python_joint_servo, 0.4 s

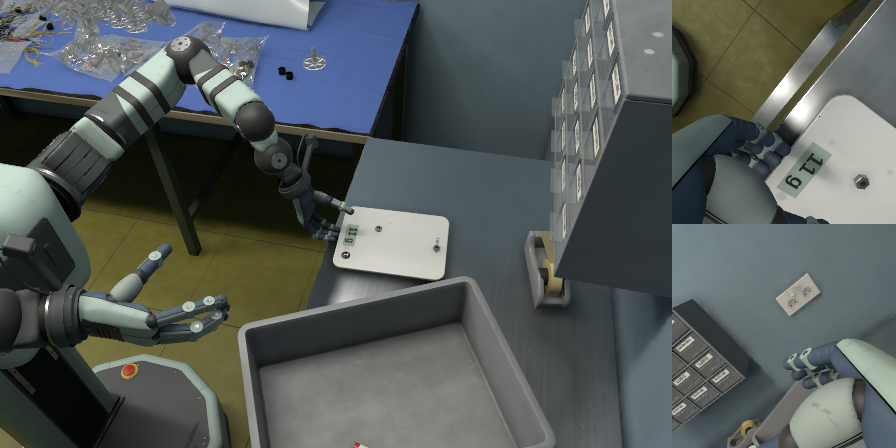R joints 147 50 77 133 49 26 67, 472 -61 383, 47 88 -7, 87 -47 -13, 81, tips 13 -10 103, 18 89 104, 3 90 105, -11 90 102. L joints 128 66 51 114 61 8 135, 522 356 54, 91 1 -42, 42 0 91, 60, tips 12 -3 104, 17 -75 105, 3 -76 105, -10 -76 102. Torso joints 587. Camera 747 -372 863, -21 65 -73, 96 26 -5
right.servo_j([2.559, 0.880, 1.352, 2.328, 0.863, 0.459, 1.167])
right.gripper.move(0.081)
right.move_thumb(0.013, -0.010, 0.103)
right.move_index(0.018, 0.089, 0.104)
right.move_middle(0.003, 0.090, 0.105)
right.move_ring(-0.011, 0.090, 0.102)
left.servo_j([2.240, 1.155, 0.887, 1.991, 1.065, 0.147, 2.353])
left.gripper.move(0.060)
left.move_thumb(0.012, -0.003, 0.104)
left.move_index(0.017, -0.075, 0.105)
left.move_middle(0.003, -0.076, 0.105)
left.move_ring(-0.010, -0.076, 0.102)
torso.move(0.587)

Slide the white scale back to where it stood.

right.servo_j([2.560, 0.880, 1.353, 2.329, 0.863, 0.458, 1.167])
left.servo_j([2.207, 1.100, 0.886, 1.906, 1.019, 0.124, 2.317])
left.move_index(0.017, -0.076, 0.105)
left.move_middle(0.003, -0.075, 0.105)
